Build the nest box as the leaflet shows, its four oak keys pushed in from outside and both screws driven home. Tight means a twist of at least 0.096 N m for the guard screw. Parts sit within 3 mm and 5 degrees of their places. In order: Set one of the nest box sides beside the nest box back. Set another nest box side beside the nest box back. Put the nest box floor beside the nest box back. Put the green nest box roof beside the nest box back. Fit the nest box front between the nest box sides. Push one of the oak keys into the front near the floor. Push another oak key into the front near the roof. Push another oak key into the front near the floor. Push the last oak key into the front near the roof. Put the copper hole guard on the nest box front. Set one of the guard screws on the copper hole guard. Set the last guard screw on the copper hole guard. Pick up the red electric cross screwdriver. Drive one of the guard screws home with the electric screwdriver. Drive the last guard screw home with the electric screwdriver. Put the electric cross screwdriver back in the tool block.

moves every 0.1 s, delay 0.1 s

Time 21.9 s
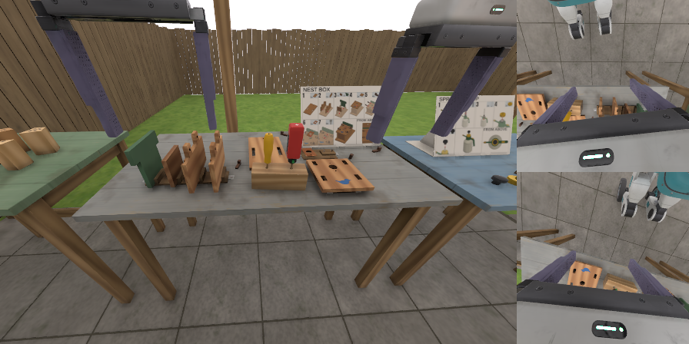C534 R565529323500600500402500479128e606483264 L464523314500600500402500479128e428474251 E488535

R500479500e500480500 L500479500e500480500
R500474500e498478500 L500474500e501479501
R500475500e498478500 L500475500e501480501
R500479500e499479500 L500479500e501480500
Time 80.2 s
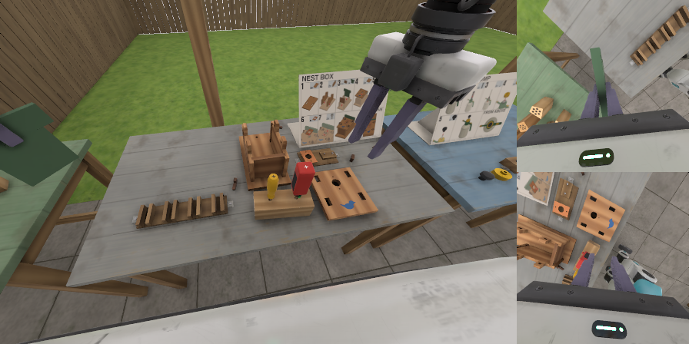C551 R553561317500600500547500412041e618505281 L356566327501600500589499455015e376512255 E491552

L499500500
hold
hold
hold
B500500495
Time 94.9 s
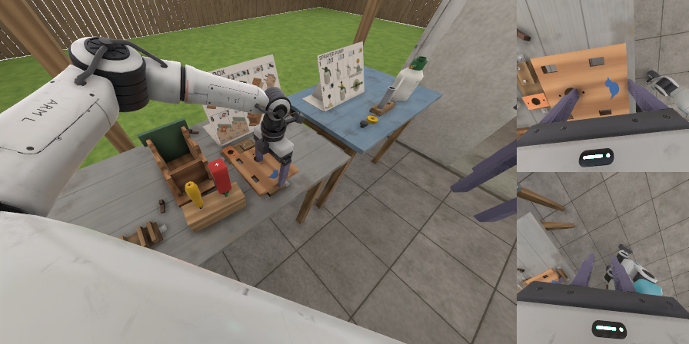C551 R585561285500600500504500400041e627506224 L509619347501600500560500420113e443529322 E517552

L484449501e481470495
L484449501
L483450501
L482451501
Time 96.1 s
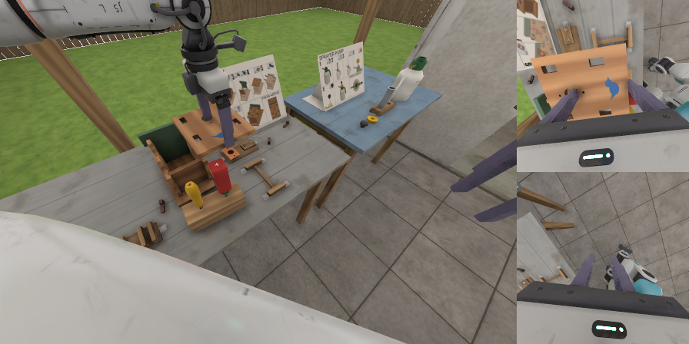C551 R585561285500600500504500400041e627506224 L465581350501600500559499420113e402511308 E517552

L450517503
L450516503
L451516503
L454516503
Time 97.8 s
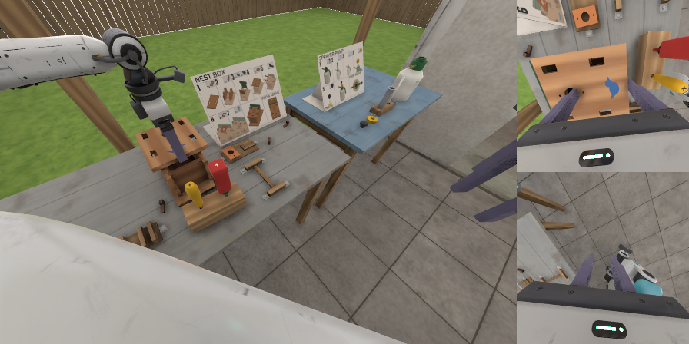C551 R585561285500600500504500400041e627506224 L433596351500600500560500420113e383521295 E517552

L500505500
L500505500
L500505500
L500505500
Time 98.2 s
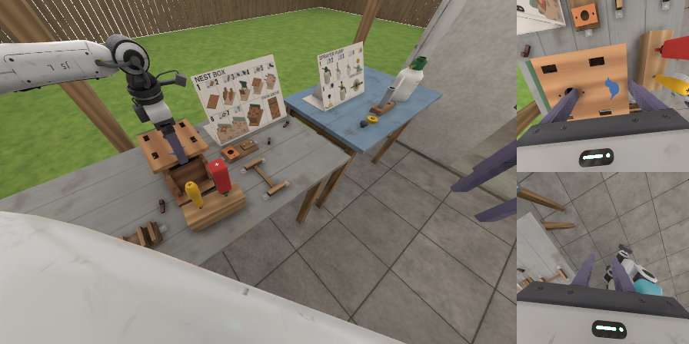C551 R585561285500600500504500400041e627505224 L432599351500600500560500420113e383522296 E517552

L500505500
L500505500
L500505500
L500505500
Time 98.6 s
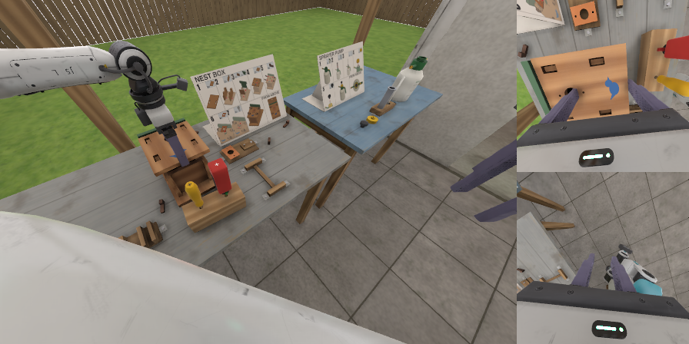C551 R585561285500600500504500400041e627505224 L432601351500600500560500420113e383523296 E517552

L500504500
L500504500
L500505500
L500505500
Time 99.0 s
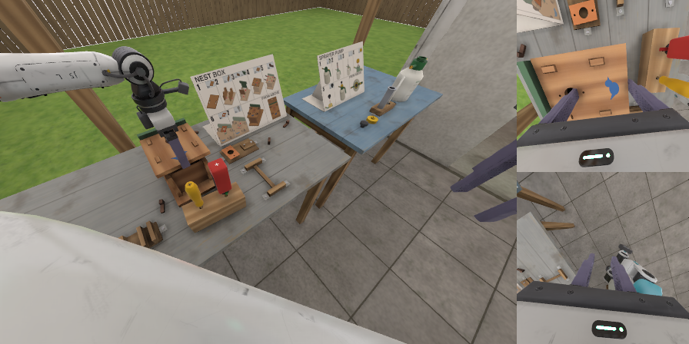C551 R585561285500600500504500400041e627505224 L432604351500600500560500420113e383524296 E517552

L500505500
L500505500
L500505500
L500504500
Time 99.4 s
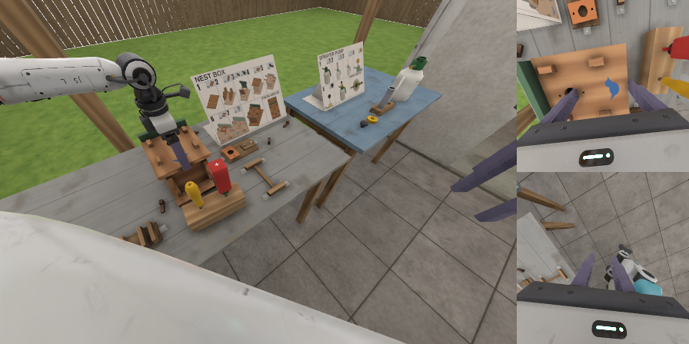C551 R585561285500600500504500400041e627506224 L432607351500600500560500420113e383524296 E517552

L500504500
L500504500
L500503500
hold
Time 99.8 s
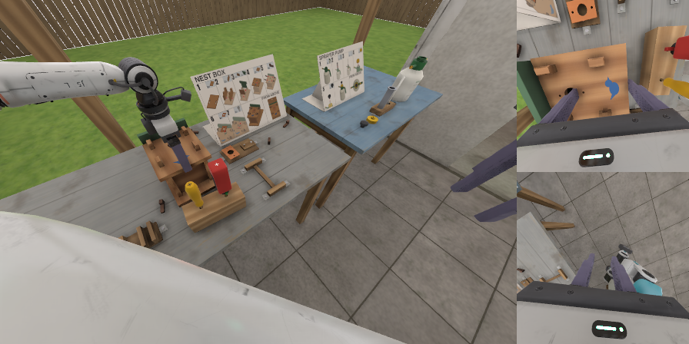C551 R585561285500600500504500400041e627506224 L433608352500600500560500420113e383525297 E517552

hold
L500501500500500500515
hold
hold
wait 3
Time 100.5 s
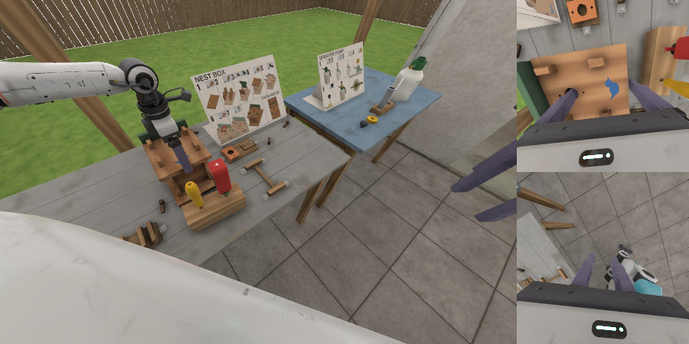C551 R585561285500600500504500400041e627506224 L433608352500600500560500420128e384525297 E517552

hold
hold
L500492500
L500484500500500500460
L502478503500499500460
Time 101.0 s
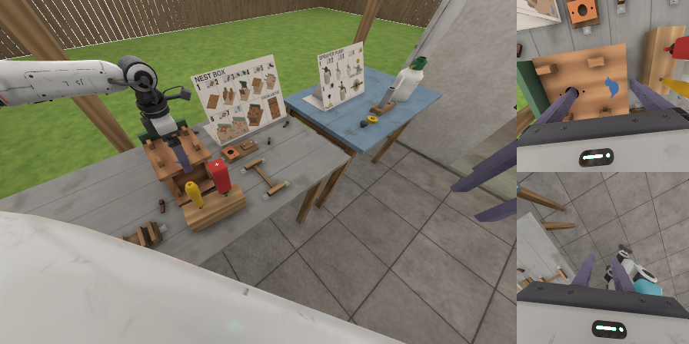C551 R585561285500600500504500400041e627506224 L433605352500600500560500420128e383524296 E517552

L504474507500497500460
L509472516500493500460
L514474524500490500460e520484516
L513480522500491500460e519488515
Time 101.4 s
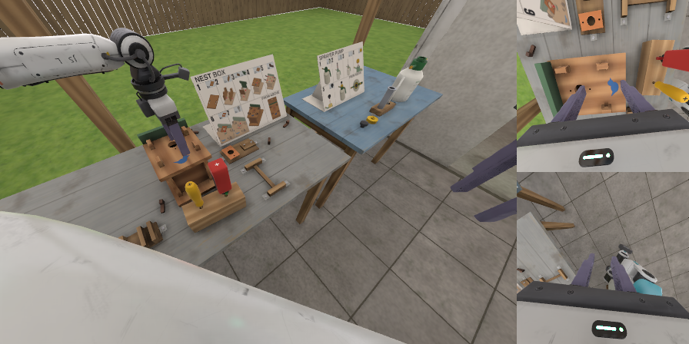C551 R585561285500600500504500400041e627506224 L436594358500600500568500426063e388520300 E517552

L508487514500494500475e513493510
L503494507
hold
hold
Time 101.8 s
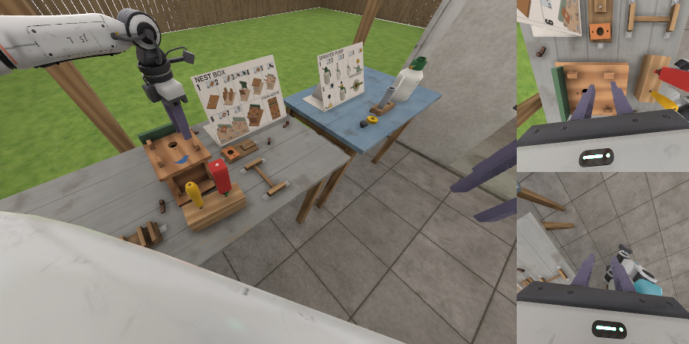C551 R585561285500600500504500400041e627506224 L438590362500600500571500430038e392518303 E517552

hold
B500500497
B501500487
B503500474
L502500500 B505500460
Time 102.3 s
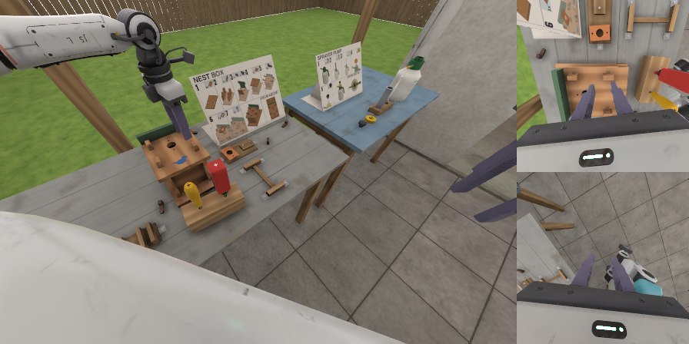C551 R585561285500600500504500400041e628506224 L438590362501600500571500430038e392518303 E517552

R501500500 B506500448
R501500499 B506500439
L501500500 B507499432
B508499428
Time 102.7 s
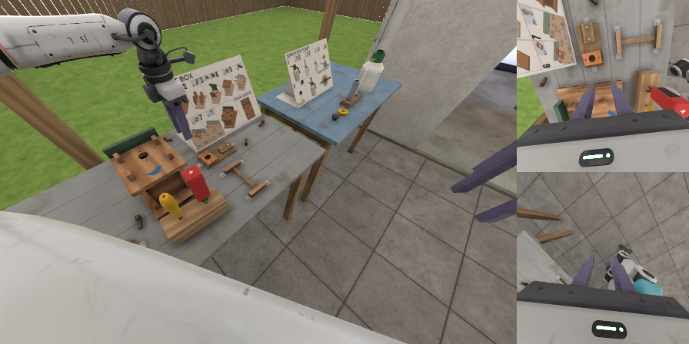C551 R585561285500600500503500400041e627506224 L439590362500600500571500430038e392518303 E517552

B508499427
B507500428
B507500432
B506500440
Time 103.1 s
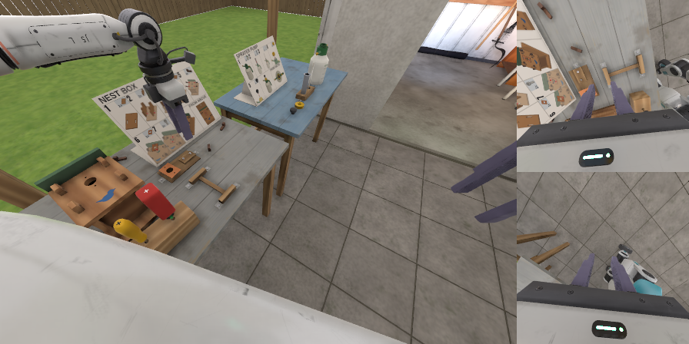C551 R585561285500600500504500400041e628506221 L439590362500600500571500430038e394518306 E517552

B505499449
B504500460
B503500473
R499500501 L498500500 B502500488
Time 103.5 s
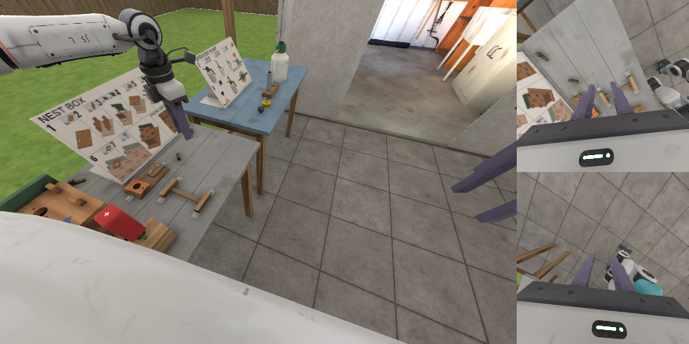C551 R585561285500600500504500400041e627506223 L439590362500600500571500430038e392518304 E517552

B505500501
B514500512
B527500521
R500501503 L499502502 B540501530
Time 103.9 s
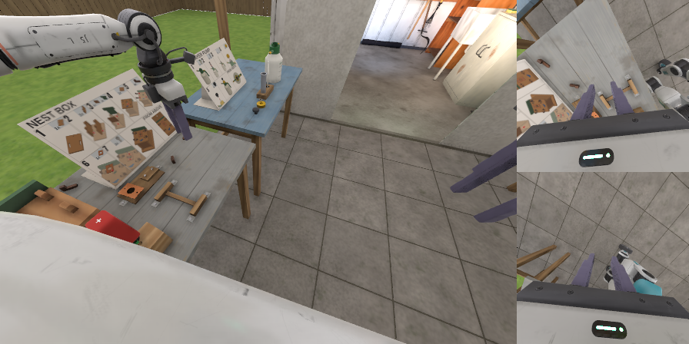C551 R585561285500600500503500400041e628506225 L439590362500600500571500430038e392518304 E517552

B551502538
L499501501 B557502543
B561503546
L500500499 B562503547
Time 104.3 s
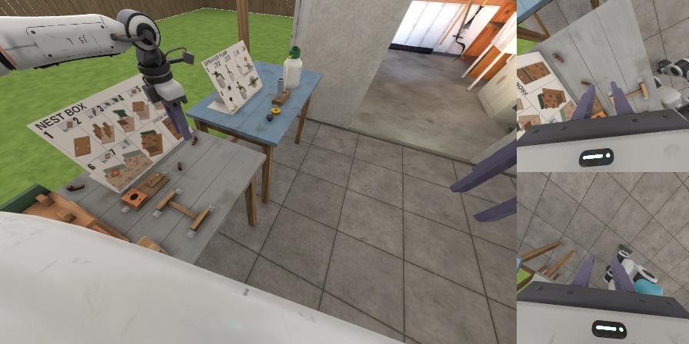C551 R584561285500600500504500400041e628506230 L438590362500600500571500430038e391518304 E517552

R499500501 B560503546
B554502542
B547501536
R500499498 L500499499 B537501528
